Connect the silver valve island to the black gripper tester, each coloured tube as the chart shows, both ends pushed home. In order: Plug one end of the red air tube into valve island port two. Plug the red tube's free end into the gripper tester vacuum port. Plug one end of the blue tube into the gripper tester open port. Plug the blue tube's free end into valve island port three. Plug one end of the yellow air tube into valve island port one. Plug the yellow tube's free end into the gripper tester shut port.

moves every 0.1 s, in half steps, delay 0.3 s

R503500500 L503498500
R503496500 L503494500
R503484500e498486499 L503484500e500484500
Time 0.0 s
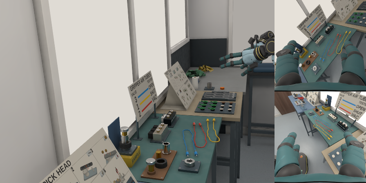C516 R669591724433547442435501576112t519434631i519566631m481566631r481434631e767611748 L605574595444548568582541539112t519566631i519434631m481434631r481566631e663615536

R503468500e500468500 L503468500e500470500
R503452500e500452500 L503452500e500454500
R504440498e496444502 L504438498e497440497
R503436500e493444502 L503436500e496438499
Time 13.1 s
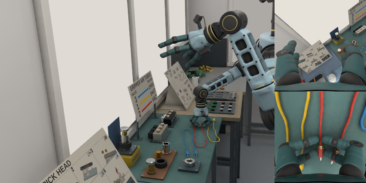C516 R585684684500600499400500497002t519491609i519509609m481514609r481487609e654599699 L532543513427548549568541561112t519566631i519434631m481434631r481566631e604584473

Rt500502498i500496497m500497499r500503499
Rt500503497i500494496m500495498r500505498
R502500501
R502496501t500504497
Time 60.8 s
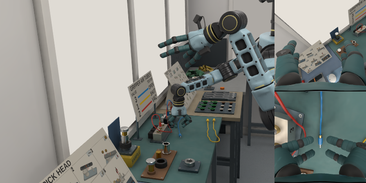C516 R550672660500600500600500499025t519479609i519521609m481520609r481480609e623600678 L532543513427548549568541561112t519566631i519434631m481434631r481566631e604584473

R503540500
R503530500
R504520501
hold
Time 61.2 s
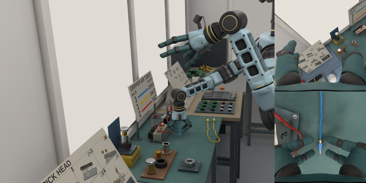C516 R550680660500600500600500497025t519479609i519521609m481520609r481480609e622602675 L532543513427548549568541561112t519566631i519434631m481434631r481566631e604584473

hold
R502500501
hold
hold
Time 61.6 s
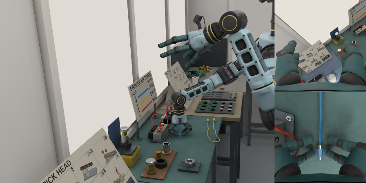C516 R551684660500600500600500497025t519479609i519521609m481520609r481480609e621602673 L532543513427548549568541561112t519566631i519434631m481434631r481566631e604584473

hold
R501500498
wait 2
R502500501
hold
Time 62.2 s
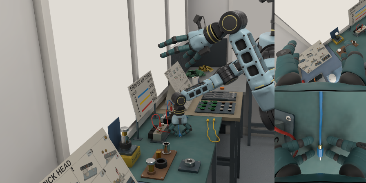C516 R550684659500600500600500497025t519479609i519521609m481520609r481480609e621602673 L532543513427548549568541561112t519566631i519434631m481434631r481566631e604584473

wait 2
Rt500505500i500495500m500495500r500505500
hold
Rr500505500
Rt500505500i500495500m500495500r500505500
Rt500505500i500495500m500495500r500505500
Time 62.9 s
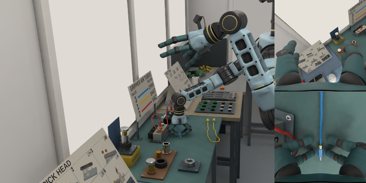C516 R550684659500600500600500497021t519481609i519519609m481518609r481481609e621602673 L532543513427548549568541561112t519566631i519434631m481434631r481566631e604584473

Rr500505500
Rt500505500i500495500m500501500r500500499
Rt500505501i500495501m500501500r500499500
Ri500495500r500499499
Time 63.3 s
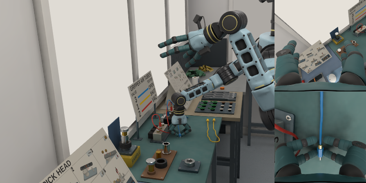C516 R550684659500600500600500497008t519488609i519513609m481513609r481487610e621602673 L532543513427548549568541561112t519566631i519434631m481434631r481566631e604584473

Rt500505500i500495500
Rt500506500i500495500
Rt500502499i500498499
Rt500503497i500494496m500495497r500505497
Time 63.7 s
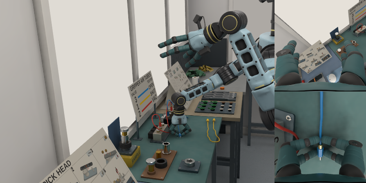C516 R550684659500600500600500497001t519492610i519509610m481514609r481486609e621602673 L532543513427548549568541561112t519566631i519434631m481434631r481566631e604584473

Rt500504496i500493495m500493497r500506497
Ri500494496m500494498
Rt500504497m500496498
R503498503r500503499
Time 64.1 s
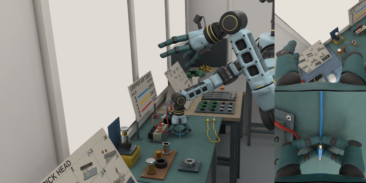C516 R550684659500600500600500497000t519493610i519508610m481512608r481487608e621602673 L532543513427548549568541561112t519566631i519434631m481434631r481566631e604584473

R503496503
R502494501
R503492500
R503486500
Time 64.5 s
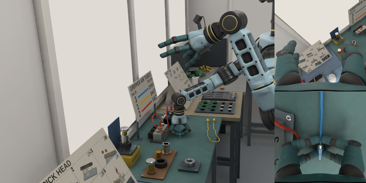C516 R550684659500600500600500497000t519493610i519508610m481510607r481489607e621602673 L532543513427548549568541561112t519566631i519434631m481434631r481566631e604584473

R503480500
R502474501i500494496r500503499
R502468501m500497498r500503498
R503468503t500505496i500493495r500504498
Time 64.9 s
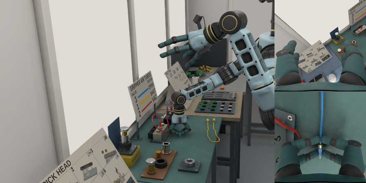C516 R550682659500600500600500497000t519493610i519508610m481510607r481489608e622602674 L532543513427548549568541561112t519566631i519434631m481434631r481566631e604584473

R503470500i500492495m500496498
R504478501t500506496i500491494m500495497r500505497
hold
Rt500507495i500491493m500494496r500506496
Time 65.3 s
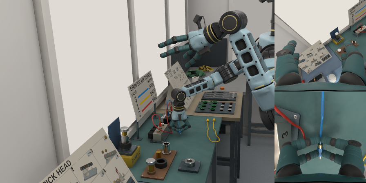C516 R550677659500600500600500497000t519493610i519508610m481510607r481490608e622601677 L532543513427548549568541561112t519566631i519434631m481434631r481566631e604584473

Ri500490492m500493495r500507495
Rt500507494i500489492
Rm500492494r500508494
Rt500508494i500488491m500491494
Rr500509493
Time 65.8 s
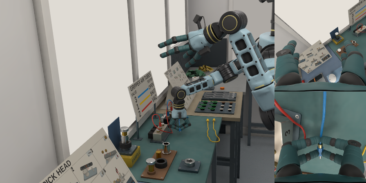C516 R550675659500600500600500497000t519494609i519508609m481510608r481490608e623600677 L532543513427548549568541561112t519566631i519434631m481434631r481566631e604584473

R502496501503498503500t500509493i500487490m500490493r500510493
R500488500509494505500i500487489r500510492
R499480502515490510500
R497476500522484514500
R497474503528480516500e503488518
R496476502531476519500
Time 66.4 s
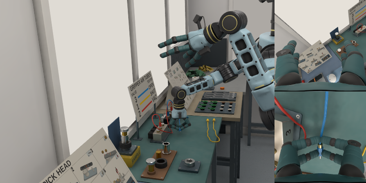C516 R550674659498600503600502499000t519494609i519507609m481510608r481490608e623600678 L532543513427548549568541561112t519566631i519434631m481434631r481566631e604584473

R495478503533476520500
R492480504534476521500
R491480505536476522500
R488480505536476522500
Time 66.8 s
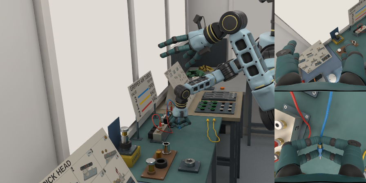C516 R549670660489598516599510510000t519494609i519507609m481510608r481490608e624599681 L532543513427548549568541561112t519566631i519434631m481434631r481566631e604584473

R488482505536474522500
R486482507536474522500
R485480508536476522500
R484478510535476524500
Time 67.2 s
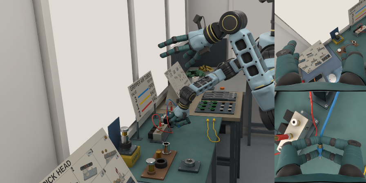C516 R547667661473590533594518527000t519494609i519507609m481510608r481490608e624598682 L532543513427548549568541561112t519566631i519434631m481434631r481566631e604584473

R481476510535476524500
R480476512536474522500
R480476512536474522500
R478476513536474522500
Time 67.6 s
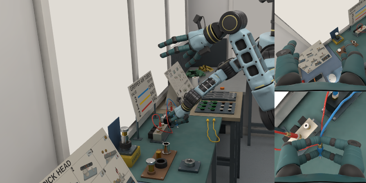C516 R543663663453575547585523547000t519494609i519507609m481510608r481490608e625597683 L532543513427548549568541561112t519566631i519434631m481434631r481566631e604584473

R478476513533476523500
R474474515533476523500
R474474515534474521500
R474476515536474522500
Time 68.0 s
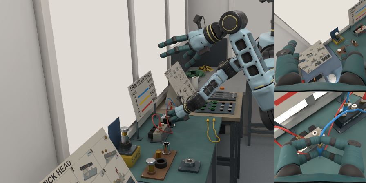C516 R538658665437557553573522565000t519494609i519507609m481510608r481490608e625597684 L532543513427548549568541561112t519566631i519434631m481434631r481566631e604584473

R476478516536474522500
R474480515535472524500
R474484515532472521500
R476490513530474520500
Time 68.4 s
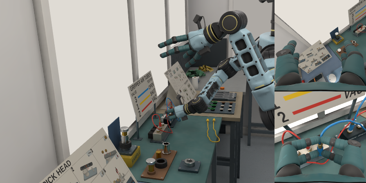C516 R533654667423537552560515578000t519494609i519507609m481510608r481490608e624596684 L532543513427548549568541561112t519566631i519434631m481434631r481566631e604584473

R480496512524480518500
R485500508520484514500
R488504505514486512500
R493506502511490509500
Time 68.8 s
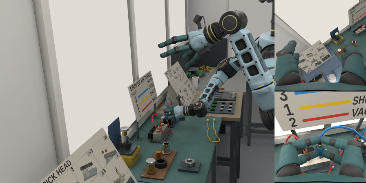C516 R528651669413519545547507588000t519494609i519507609m481510608r481490608e624596684 L532543513427548549568541561112t519566631i519434631m481434631r481566631e604584473

R496506502508492506500
hold
hold
hold
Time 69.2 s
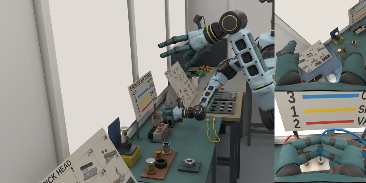C516 R525652670408507538538501592000t519494609i519507609m481510608r481490608e623597682 L532543513427548549568541561112t519566631i519434631m481434631r481566631e604584473

R503504503
R503512503
R502516501m500490492
R502514501
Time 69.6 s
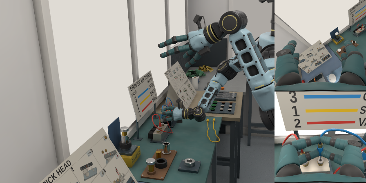C516 R525652670407506537537500593000t519494609i519507609m481510608r481490608e623597682 L532543513427548549568541561112t519566631i519434631m481434631r481566631e604584473

R500512503
R500508503
R499506502
R499504502
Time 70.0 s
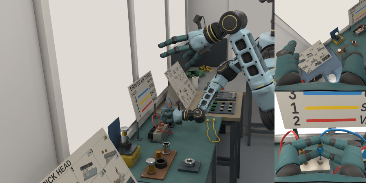C516 R525655670407506537537500593000t519494609i519507609m481510608r481490608e623599680 L532543513427548549568541561112t519566631i519434631m481434631r481566631e604584473

R502506501
R503506503
R503508503
R502506501
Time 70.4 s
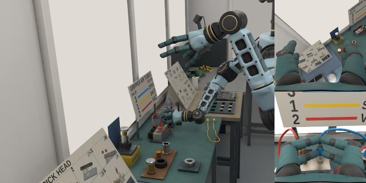C516 R524656671407506537537500593000t519494609i519507609m481510608r481490608e623599679 L532543513427548549568541561112t519566631i519434631m481434631r481566631e604584473

hold
R502504501
hold
hold
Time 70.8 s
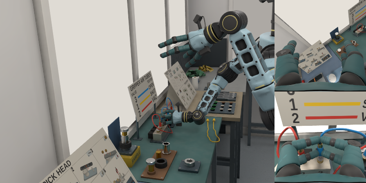C516 R524657671407506537537500593000t519494609i519507609m481510608r481490608e623600678 L532543513427548549568541561112t519566631i519434631m481434631r481566631e604584473

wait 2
R503506503
R503510503
R504516501
R503518500
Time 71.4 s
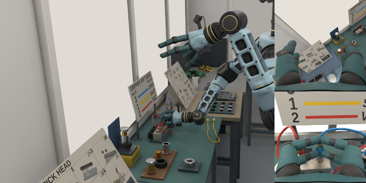C516 R524657671407506537537500593000t519494609i519507609m481510608r481490608e623600678 L532543513427548549568541561112t519566631i519434631m481434631r481566631e604584473

R503520500
R502522501
hold
hold
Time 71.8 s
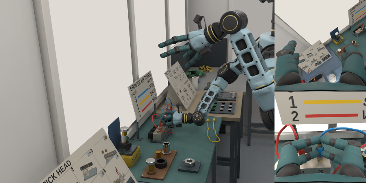C516 R524659671407506537537500593000t519494609i519507609m481510608r481490608e622602676 L533542513427548549568541561112t519566631i519434631m481434631r481566631e604584473

hold
hold
R503506503i500487490
R503502503
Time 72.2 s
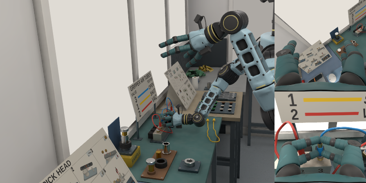C516 R524660671407506537537500593000t519494609i519507609m481510607r481490607e622602675 L533542512427548549568541561112t519566631i519434631m481434631r481566631e604584473

R503498503
R502494501
hold
hold
hold
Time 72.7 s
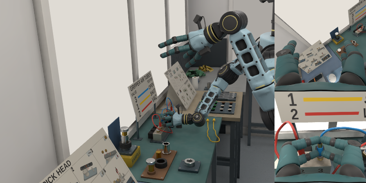C516 R524660671407506537537500593000t519494609i519507609m481510607r481490608e623602676 L532543513427548549568541561112t519566631i519434631m481434631r481566631e604584472

Rt500507494i500489491m500492494r500509494
R503498503t500498497i500498496m500499498r500502498
Rt500490499i500509499m500507501r500493501
Rt500489500i500513500m500510502r500490502
R506498500t500487501i500514501m500512502r500489502
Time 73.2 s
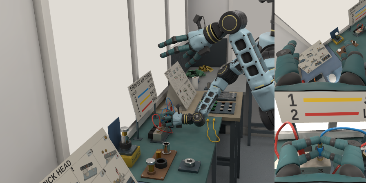C516 R524660671407506537537500593000t519494609i519507609m481510607r481490608e623602676 L532543513427548549568541561112t519566631i519434631m481434631r481566631e604584472

R510500498t500492501i500508501m500507502
R519498493t500496500m500503500r500497500
R529496490
R540490487r500501500
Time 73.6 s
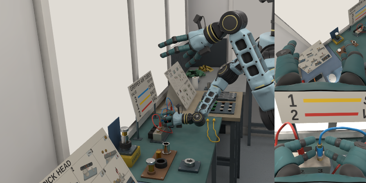C516 R525659670407506537537500593024t519480609i519520609m481520609r481480609e623601677 L532542513427548549568541561112t519566631i519434631m481434631r481566631e604584473

R545486483
R542482488489498501500
R536480494479494500500
R536476504467490499500
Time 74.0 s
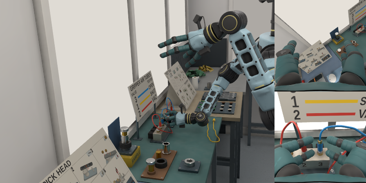C516 R530659669407506537537500593025t519479609i519521609m481520609r481479609e624601679 L532543513427548549568541561112t519566631i519434631m481434631r481566631e604584473

R540470508463486498500
R545466515461480493500
R550464518462476489500e556436576
R552466523469470484500
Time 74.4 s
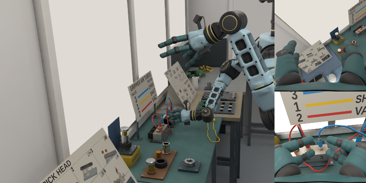C516 R537655668406513531533515593025t519479609i519521609m481520609r481480609e631597690 L532543513427548549568541561112t519566631i519434631m481434631r481566631e604584473

R554468522474468481500
R555472525480464478500
R555474525484464476500
R553476524492462475500
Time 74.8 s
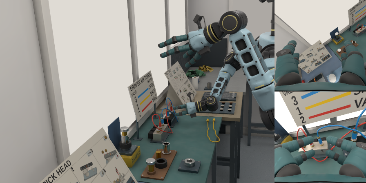C516 R545649670404526512520531593025t519479609i519521609m481520609r481480609e641585702 L532542513427548549568541561112t519566631i519434631m481434631r481566631e604584473

R553480524495462475500
R552484523501460474500
R550486524503460474500
R549490523508460475500
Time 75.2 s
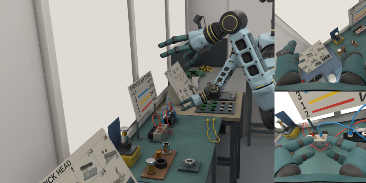C516 R553646673408538493507535593025t519479609i519521609m481520609r481480609e652577709 L532542513427548549568541561112t519566631i519434631m481434631r481566631e604584473

R549492523511460475500
R550494524513462475500
R550496524515462476500
R550498524515462476500
